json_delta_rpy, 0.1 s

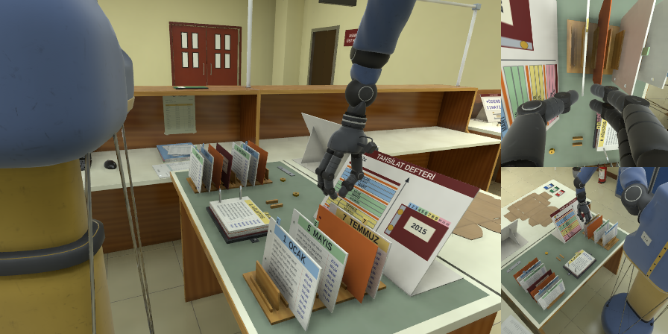R 84 -719 999, -4 13 -99, -27 95 14, 19, tips 0 -22 177, 15 20 178, -15 20 178. Base. Camera -664 -378 1333, 94 -13 -33, -12 -99 3

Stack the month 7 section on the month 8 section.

{"arm": {"position": {"x": -0.5, "y": 0.3, "z": -8.2}}}
